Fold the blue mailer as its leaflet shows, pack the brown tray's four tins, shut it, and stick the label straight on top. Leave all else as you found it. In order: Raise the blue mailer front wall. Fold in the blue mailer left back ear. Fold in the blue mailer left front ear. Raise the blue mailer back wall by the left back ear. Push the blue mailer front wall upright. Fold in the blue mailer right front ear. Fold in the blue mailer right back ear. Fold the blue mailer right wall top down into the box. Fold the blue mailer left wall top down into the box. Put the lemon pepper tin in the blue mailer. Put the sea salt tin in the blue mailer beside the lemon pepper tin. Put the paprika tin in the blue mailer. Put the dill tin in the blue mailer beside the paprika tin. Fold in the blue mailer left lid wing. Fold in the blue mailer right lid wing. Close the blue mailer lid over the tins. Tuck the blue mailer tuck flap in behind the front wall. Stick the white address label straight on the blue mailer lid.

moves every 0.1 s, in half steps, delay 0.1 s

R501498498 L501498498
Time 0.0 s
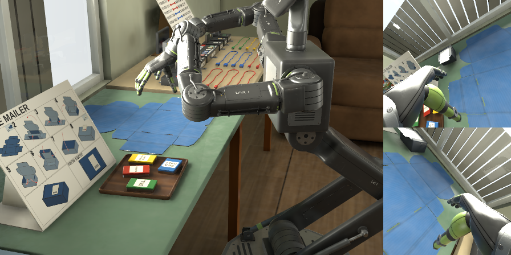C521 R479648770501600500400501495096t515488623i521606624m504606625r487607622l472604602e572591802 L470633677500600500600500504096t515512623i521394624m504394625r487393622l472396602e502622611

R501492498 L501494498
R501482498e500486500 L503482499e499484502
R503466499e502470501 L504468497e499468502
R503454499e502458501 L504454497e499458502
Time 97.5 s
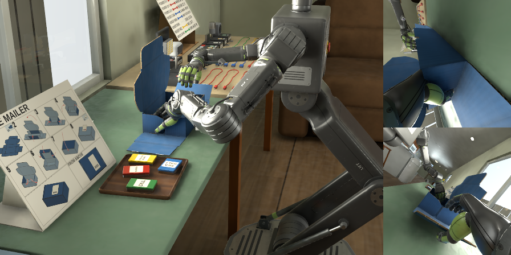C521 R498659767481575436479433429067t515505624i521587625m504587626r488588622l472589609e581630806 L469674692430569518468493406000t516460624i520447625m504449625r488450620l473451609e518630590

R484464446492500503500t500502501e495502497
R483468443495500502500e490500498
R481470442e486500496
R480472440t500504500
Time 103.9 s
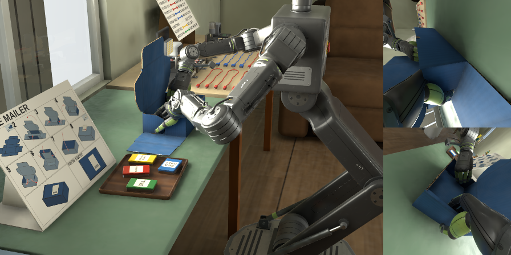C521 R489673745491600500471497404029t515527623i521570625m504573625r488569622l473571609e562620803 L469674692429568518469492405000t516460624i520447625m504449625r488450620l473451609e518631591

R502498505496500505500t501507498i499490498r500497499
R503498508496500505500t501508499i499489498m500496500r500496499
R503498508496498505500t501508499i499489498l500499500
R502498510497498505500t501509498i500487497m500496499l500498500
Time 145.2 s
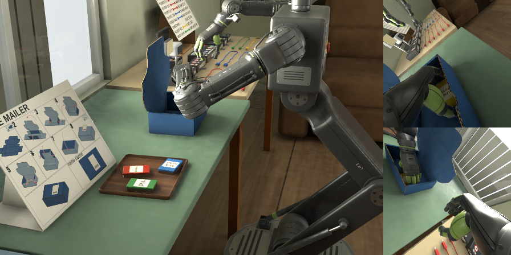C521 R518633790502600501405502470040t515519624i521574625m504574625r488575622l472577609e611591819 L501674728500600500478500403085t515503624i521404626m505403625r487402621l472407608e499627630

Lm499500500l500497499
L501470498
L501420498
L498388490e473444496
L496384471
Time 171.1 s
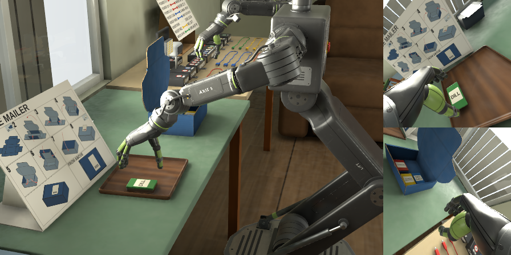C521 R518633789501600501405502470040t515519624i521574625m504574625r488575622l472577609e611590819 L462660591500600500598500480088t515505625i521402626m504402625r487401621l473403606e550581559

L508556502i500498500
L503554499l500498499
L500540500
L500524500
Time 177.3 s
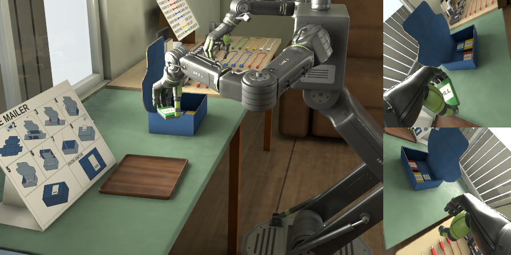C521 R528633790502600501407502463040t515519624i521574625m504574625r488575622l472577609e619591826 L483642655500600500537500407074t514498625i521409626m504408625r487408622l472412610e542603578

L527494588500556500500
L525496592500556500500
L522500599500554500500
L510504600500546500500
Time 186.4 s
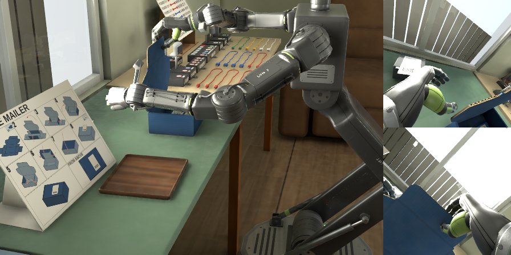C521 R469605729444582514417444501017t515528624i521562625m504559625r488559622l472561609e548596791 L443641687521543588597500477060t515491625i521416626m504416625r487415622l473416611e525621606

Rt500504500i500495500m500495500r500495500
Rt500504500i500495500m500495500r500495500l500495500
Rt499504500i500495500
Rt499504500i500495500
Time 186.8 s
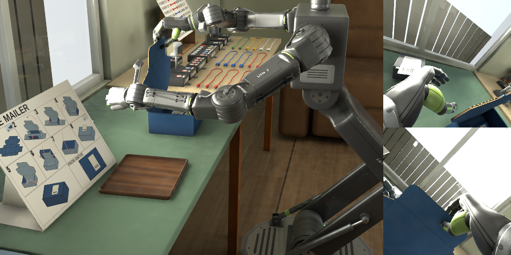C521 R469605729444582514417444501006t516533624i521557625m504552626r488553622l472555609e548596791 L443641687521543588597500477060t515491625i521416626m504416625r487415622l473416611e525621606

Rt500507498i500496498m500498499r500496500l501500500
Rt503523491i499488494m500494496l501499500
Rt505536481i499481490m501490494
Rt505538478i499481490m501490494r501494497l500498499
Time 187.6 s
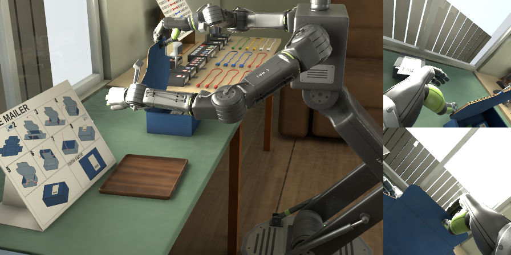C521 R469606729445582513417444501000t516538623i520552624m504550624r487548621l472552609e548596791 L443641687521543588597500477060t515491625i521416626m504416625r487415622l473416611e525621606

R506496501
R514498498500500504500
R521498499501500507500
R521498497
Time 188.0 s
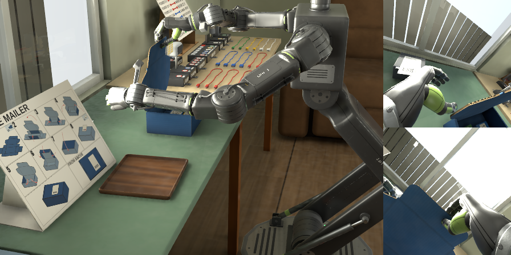C521 R470605729444582513418443501000t516538623i520552624m504549624r487548621l472552609e548596792 L443641687521543588597500477060t515491625i521416626m504416625r487415622l473416611e525621606

R520500496500502504500
R520500494502500505500
R522502495502500505500
R521500497501500507500
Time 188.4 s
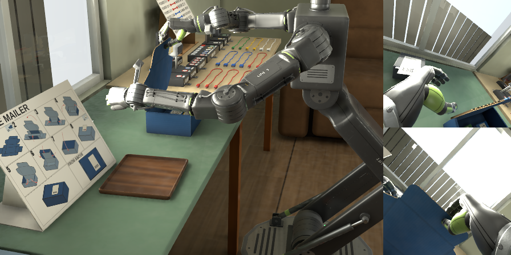C521 R474606728441580514420440500000t516539623i520552624m504549624r487548621l472551609e549597792 L443641687521543588597500477060t515491625i521416626m504416625r487415622l473416611e525621606

R516500499
R509498500
hold
hold
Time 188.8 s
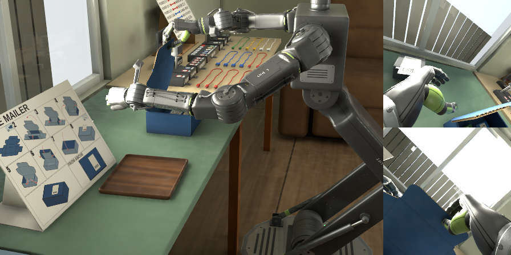C521 R477606727439578514421438500000t516539623i520552624m504549624r487548621l472551609e549598793 L443641687521543588597500477060t515491625i521416626m504416625r487415622l473416611e525621606

R514502498500502504500
R527506495503502512500
R532512493504500520500
R529518494505500522500t503535481e506518505
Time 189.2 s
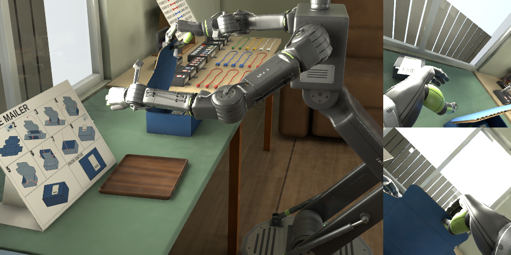C521 R480607727435574516425434499000t516539623i520552624m504549624r488547621l472551609e550599793 L443641687521543588597500477060t515491625i521416626m504416625r487415622l473416611e525621606

R521524497505500527500
R513532500507500528500
R509540500507500528500
R504546502508502526500
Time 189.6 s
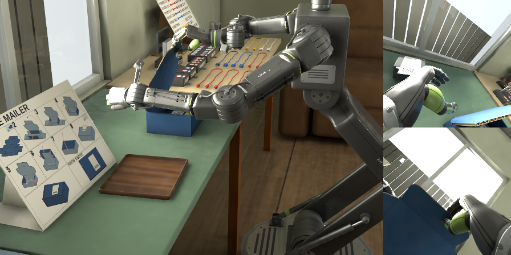C521 R484609725421558518440420496000t516541622i520553625m504550625r487548621l472551609e551604794 L443641687521543588597500477060t515491625i521416626m504416625r487415622l473416611e525621606

R501552503508502526500t505533481i499479490r501495498l501499500 L498500504
R499552502507500523500
R499538502504500515500e505520498
hold
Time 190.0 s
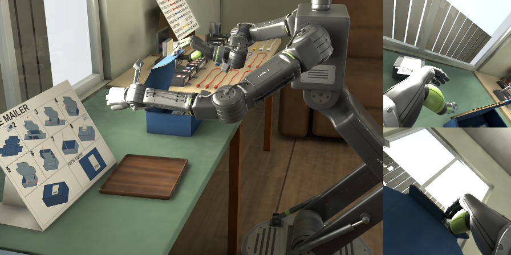C521 R485616725411541521457410492000t516541623i521554625m504551625r487548621l473550609e553612793 L443641687521543588597500477060t515491625i521416626m504416625r487415622l473416611e525621607

Rt504534479m501489494
hold
R499510502t502527487i499485493m500491496r501498499
R496520500502500501500t500510496i499495498m499496498r500499500
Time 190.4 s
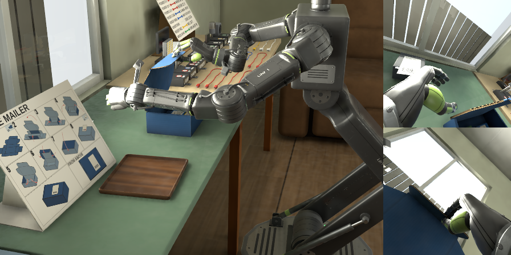C521 R485616726410539521459409492000t517540623i521553625m506551625r487547621l473550609e553612793 L443641687521543588597500477060t515491625i521416626m504416625r487415622l473416611e525621607

R493534501502500505500t500499500i499501500m499500500r500501500l500501500
R492540503502500510500t500498500i500503500m499503500r500503500l500504500
R492540503502500510500t500496500i500505500m499504500r500505500l499506500
R492536503502500510500m500502499r500504500l500505500
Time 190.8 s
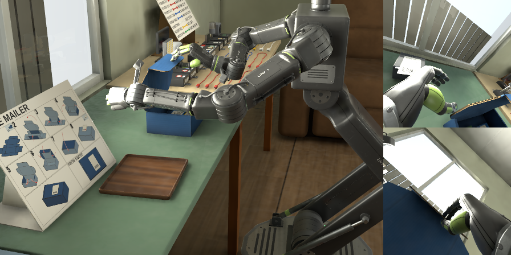C521 R484622726408533522465407491004t517537623i521557625m504555626r487550621l473553609e554616792 L443641687521543588597500477060t515491625i521416626m504416625r487415622l473416611e525621607

R492534503503500508500t500498499l500502500
R495524502502500505500
hold
Rt500501500i500498499m500495498
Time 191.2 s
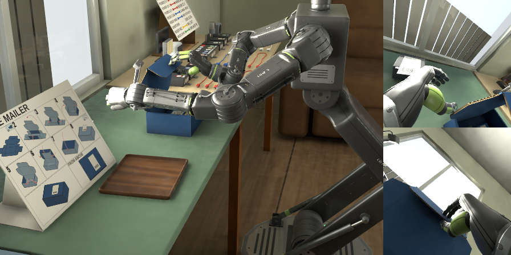C521 R482626726406527522471405490012t517533623i521561625m504561626r487553621l473556609e555620791 L443641687521543588597500477060t515491625i521416626m504416625r487415622l473416611e525621606

Rt499502500i500497499m500496498r500501500l499500501
R502498501500500500500t499504500i500496499
hold
hold
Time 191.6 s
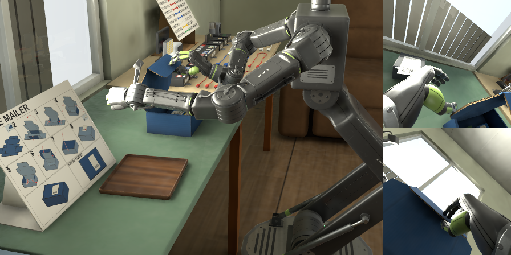C521 R483626726406526522471405490010t516535623i521560625m504560626r487554621l472556609e555620791 L443641687521543588597500477060t515491625i521416626m504416625r487415622l473416611e525621606

hold
R502498501500500500500
Ri500496499
hold
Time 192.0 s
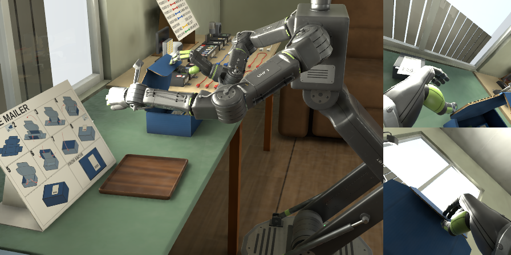C521 R483625726406526522472405490009t516536623i521560625m504559625r487554621l472556610e555620791 L443641687521543588597500477060t515491625i521416626m504416625r487415622l473416611e525621606

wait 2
Rt500501500i500498500m500499500
Rt500499500i500501500m500501500
Rt500497500i500502500m500503500r500503500l500503500
Rt500495500i500504500m500505500r500505500l500505500
Rt500488501i500512500m500511500r500513500l500516500
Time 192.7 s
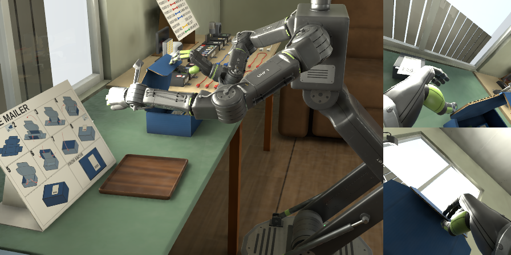C521 R483625726406526522472405490011t516535623i521562626m504561626r487555621l472557610e555620791 L443641687521543588597500477060t515491625i521416626m504416625r487415622l473416611e525621606

Rt500477501i500523499m500518500r500525500l499523501
Rt499480501i500525498m500517500l500523500
Ri500519497m500514499
Ri500504500m500508499r500507500l501506499
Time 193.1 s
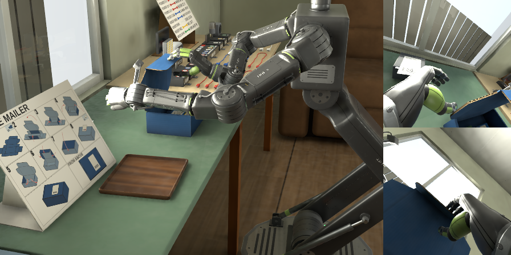C521 R483626726406526522471405490052t516515625i521584625m504580626r487578622l472581611e555620791 L443641687521543588597500477060t515491625i521416626m504416625r487415622l473416611e525621606

Rt500498500i500495501m501505499
Ri500493502m501502500
Ri500494501m500499500
Ri500494501m500497501
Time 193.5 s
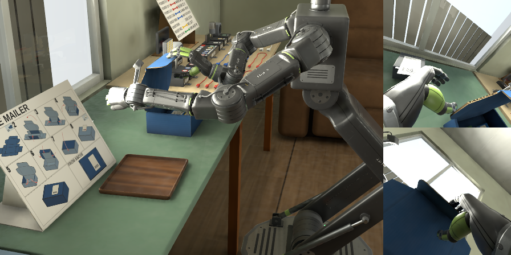C521 R483626726406526522471405490064t515509625i521589625m504588625r487585622l473586610e555620791 L443641687521543588597500477060t515491625i521416626m504416625r487415622l473416611e525621606

Ri500494501m500496501
Ri500494500
Ri500494500m500499500
R511500501501500498500
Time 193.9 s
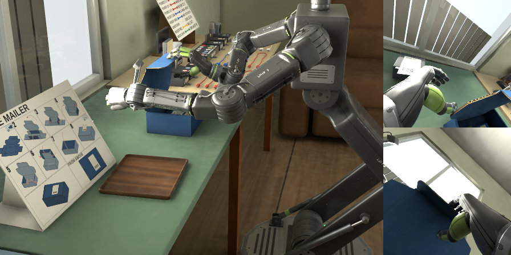C521 R483626726406526522471405490061t515509625i521586626m504585626r487585622l473587610e555620791 L443641687521543588597500477060t515490625i521416626m504416625r487415622l473416611e525621606

R524502496502500496500i500495500
R537498493
R541494493
R543498494492502485500i500497499e503506499
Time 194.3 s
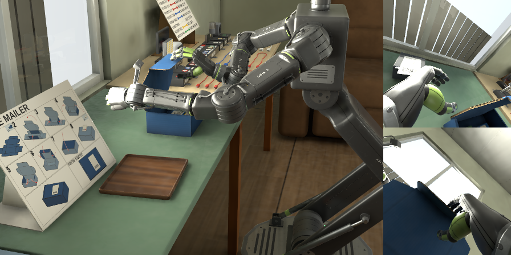C521 R487626725406527522470405489060t515509625i521583626m504585626r487585622l473587610e556621791 L443641687521543588597500477060t515491625i521416626m504416625r487415622l473416611e525621606

R545508495482506463500e501508494
R547514494476510449500e499514488
R547520494473510445500i500498500e497518483
R544524496474508443500e498518481
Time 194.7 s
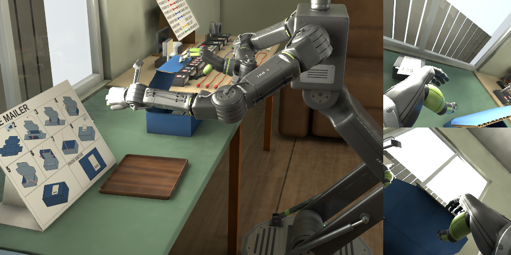C521 R496628723416550521449414501060t515509625i521584625m504585626r487585622l473587610e556623790 L443641687521543588597500477060t515491625i521416626m504416625r487415622l473416611e525621606

R537526497476508442500e500520482
R527532499479508441500m500497500e500516482
R515540501480506440500i500501501e500514487
R505544503483502439500i500503501m500499500e501512489
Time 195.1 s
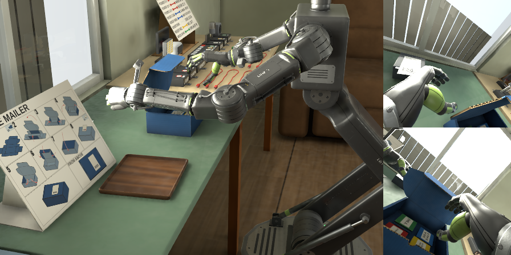C521 R505636722446583513419445517059t515509625i521581625m504585626r487585622l473587610e556627786 L443641687521543588597500477060t515491625i521416626m504416625r487415622l473416611e525621606

R499546502484500439500i500502500e501512489
R497558501485500442500e502512490
R496574503485500442500
R496594503489500457500i500501500
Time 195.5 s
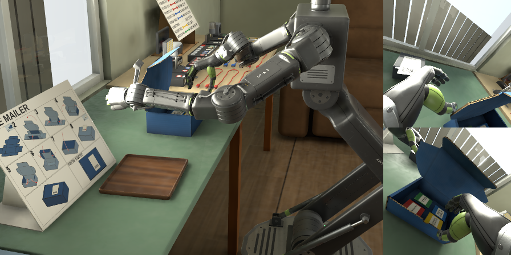C521 R506647722488599503403488523060t515509625i521584625m504584626r487585622l473587610e556630784 L443641687521543588597500477060t515491625i521416626m504416625r487415622l473416611e525621606

R499608502494500480500
R504586502
R504538502
hold
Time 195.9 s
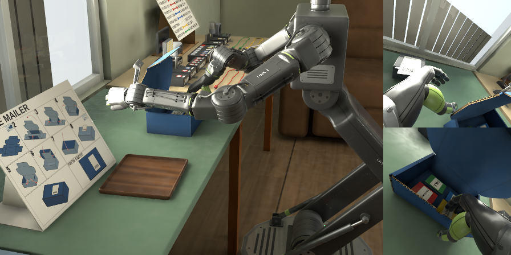C521 R507668722509600498403510522060t515509625i521584625m504584626r487585622l473587610e561637783 L443641687521543588597500477060t515491625i521416626m504416625r487415622l473416611e525621606

hold
hold
hold
R503502504
R503512504
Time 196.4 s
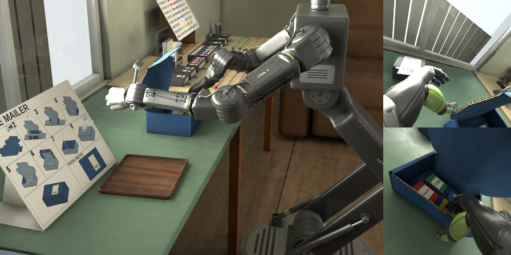C521 R507669722508600498403509523060t515509625i521584625m504584626r487585622l473587610e562637783 L443641687521543588597500477060t515491625i521416626m504416625r487415622l473416611e525621606

R502522501
R502528501
R504534500m500502500
R506530501
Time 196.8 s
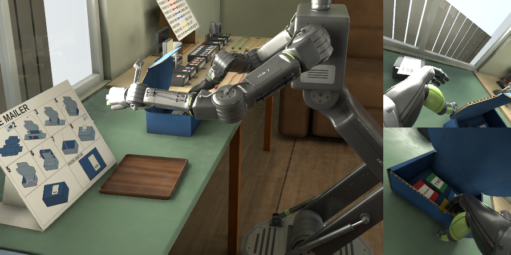C521 R506671722505600498403506523057t515509625i521582625m504582625r487585622l473587610e563638783 L443641687521543588597500477060t515491625i521416626m504416625r487415622l473416611e525621606

Ri500504501m500504501
R506526501i501504501m500505501
Ri501505501
R508526502i501506501m500506502
hold
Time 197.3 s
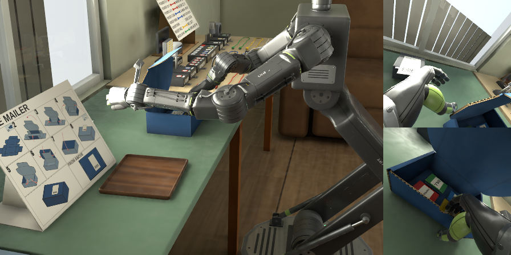C521 R506671722504600498403504523057t515509625i520581625m504582624r487585622l473587610e564638784 L443641687521543588597500477060t515491625i521416626m504416625r487415622l473416611e525621607

Ri501507501m500506502
Ri502507501
Ri502508501m500506502 L503500499
Rm500506502 L517500497500502500500
Ri502508501 L529500494500504500500
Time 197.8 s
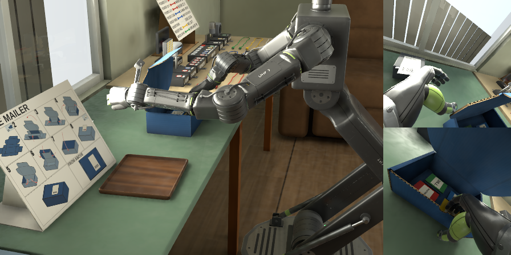C521 R506671722504600498403504523058t515509625i521582625m504583625r487585622l473587610e564638784 L444641687521543588597500477060t515491625i521416626m504416625r487415622l473416611e525621606

Ri502509501m500507502 L535500492501504498500
L537502493
Ri502509500 L538504494
Rm499506501 L538506498
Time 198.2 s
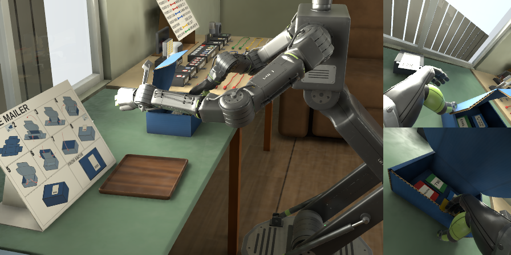C521 R506671722504600498403504523059t515509625i521582626m504584625r487585622l473587610e564638784 L452641685523542588597500475057t515488625i521416626m504416625r487415622l473416611e529622600

R504526502i502510499 L538508505t501505500
L538510509t501507500
Ri502509499m500506501 L534508516
L530504525500502500500t500509500
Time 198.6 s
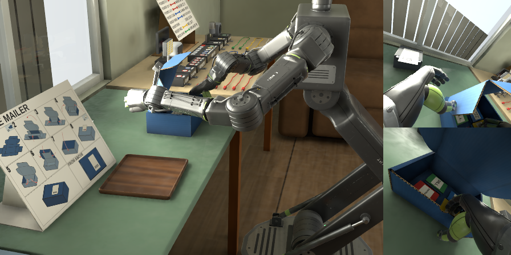C521 R506671722504600498403504523060t515509625i521585625m504584625r487585622l473587610e564638784 L460643685523542588597500475056t516486624i521416626m504416625r487415622l473416611e534623594

Rm500507502 L521498534t500509499
L512494539e488488506
L503490541t500505500
Ri501504501 L496488540
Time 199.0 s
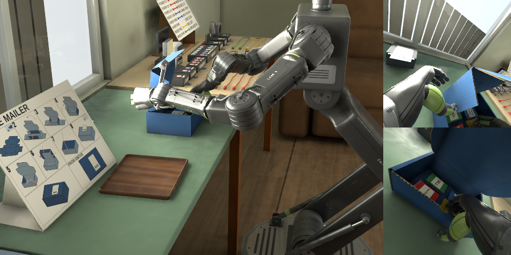C521 R506671722504600498403504523062t515509625i522587625m504584625r487585622l473587610e563638783 L464642692524542588597500474063t515494624i521416626m504416625r487415622l473416611e534622594

R505526504i500503501 L496488540t501501500
L498488541
Ri500502500m501507502 L501490540t502498500
Ri499501500 L504490537t502497501
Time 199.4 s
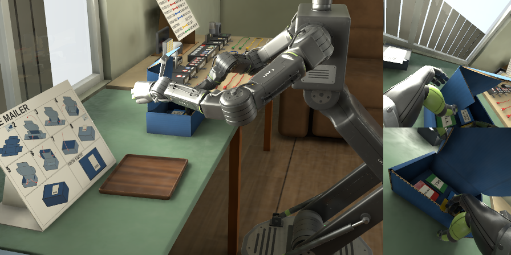C521 R506671722504600498403504523062t515509625i522588626m504584625r487585622l473587610e564638784 L464640700524542588597500474065t514495624i521416626m504416625r487415622l473416611e530620598

L502494523t502497501
Ri499500500 L500498509t502496501
hold
Ri498499501m501508503 Lt502497500
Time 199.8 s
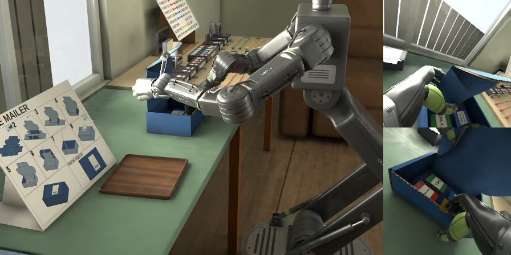C521 R506671722504600498403504523061t515509625i522587625m504584625r487585622l473587610e564638784 L464639704524542588597500474062t514492625i521416626m504416625r487415622l473416611e528619599

R505526503 L498500504t501501500i500506500m500507500r500507500l499500499
Ri498498501 L498502508i500511500m500512500r500512500l499505499
Ri498498500 L499502515i500511500m500512500r500512500
Ri498498499m501509502 L499502517i500513500m500512500r500512500
